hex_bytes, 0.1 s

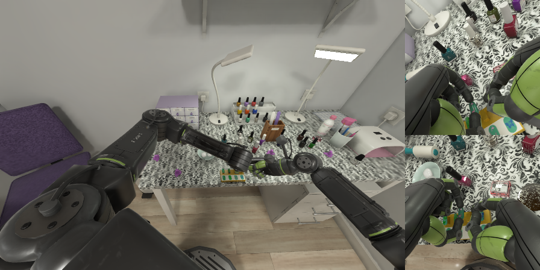R 180 508 309, -83 50 -24, 10 56 82, 0, tips 33 78 95, 29 110 121, 5 40 64, -10 37 59, -22 37 55. L 151 533 362, 9 100 -1, -3 0 -100, 8, tips 18 -30 107, 18 -62 108, 6 -44 64, -10 -42 57, -22 -41 52. Base. Head 31 42. Camera 1332, 0 68 74, 100 0 0

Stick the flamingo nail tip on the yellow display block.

800800800800800800FFF8008008008008008008008008008008008008008008007FA80B81D800800800FFF800800800800800800800800800800800800800800800800800800800800
